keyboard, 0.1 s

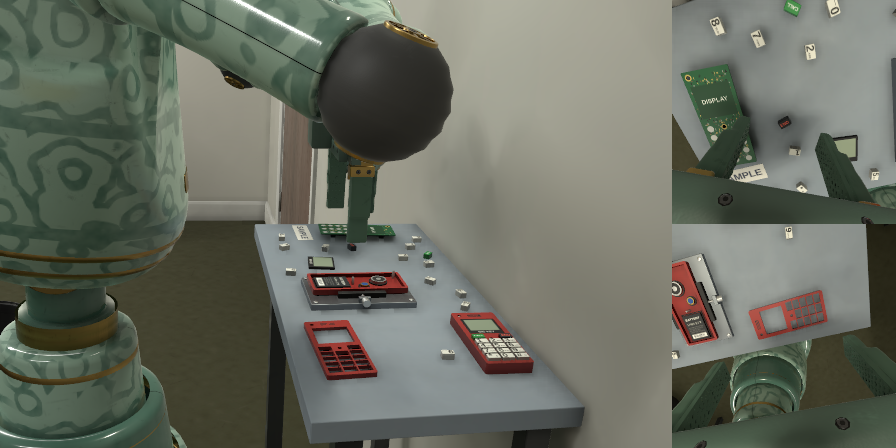R 26 248 797, 0 100 1, 19 1 -98, 110. L 63 349 1139, 0 100 0, -30 0 -95, 65. Base. Camera 1196, 2 31 95, 100 -6 0

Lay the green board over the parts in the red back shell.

L> a1 f4 w19 q6
